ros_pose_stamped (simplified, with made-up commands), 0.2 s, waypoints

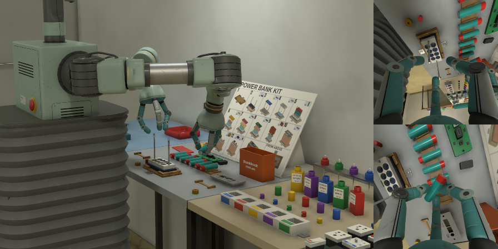R 510 -71 78, 0 33 -94, 63 -73 -25, 19, tips 0 -22 146, 13 9 144, -13 9 144. L 393 50 142, 1 -33 -94, 97 21 -7, 52, tips 0 33 147, 30 -17 147, -30 -18 147. Base. Camera -588 -1786 577, 50 84 -20, 86 -51 -1
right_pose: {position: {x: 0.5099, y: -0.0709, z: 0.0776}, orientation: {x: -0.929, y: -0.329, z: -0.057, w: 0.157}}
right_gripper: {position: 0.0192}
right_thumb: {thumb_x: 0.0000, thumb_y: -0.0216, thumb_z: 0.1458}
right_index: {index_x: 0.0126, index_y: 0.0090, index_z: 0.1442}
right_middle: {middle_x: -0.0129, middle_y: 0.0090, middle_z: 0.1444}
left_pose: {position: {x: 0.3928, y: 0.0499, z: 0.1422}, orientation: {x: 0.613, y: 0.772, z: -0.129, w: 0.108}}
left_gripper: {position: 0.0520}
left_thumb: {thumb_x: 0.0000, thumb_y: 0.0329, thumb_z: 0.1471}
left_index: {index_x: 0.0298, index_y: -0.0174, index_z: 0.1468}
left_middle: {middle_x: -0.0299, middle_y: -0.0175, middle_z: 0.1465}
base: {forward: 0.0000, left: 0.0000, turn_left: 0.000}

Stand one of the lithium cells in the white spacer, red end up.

right_pose: {position: {x: 0.5090, y: -0.0401, z: 0.0995}, orientation: {x: -0.823, y: -0.501, z: -0.138, w: 0.229}}
right_gripper: {position: 0.0042}
right_thumb: {thumb_x: 0.0000, thumb_y: -0.0172, thumb_z: 0.1442}
right_index: {index_x: 0.0121, index_y: 0.0071, index_z: 0.1436}
right_middle: {middle_x: -0.0121, middle_y: 0.0068, middle_z: 0.1436}
left_pose: {position: {x: 0.4288, y: 0.0679, z: 0.1741}, orientation: {x: 0.546, y: 0.793, z: -0.221, w: 0.154}}
left_gripper: {position: 0.0304}
left_thumb: {thumb_x: 0.0000, thumb_y: 0.0209, thumb_z: 0.1471}
left_index: {index_x: 0.0188, index_y: -0.0114, index_z: 0.1468}
left_middle: {middle_x: -0.0199, middle_y: -0.0115, middle_z: 0.1465}
base: {forward: 0.0001, left: 0.0001, turn_left: 0.000}
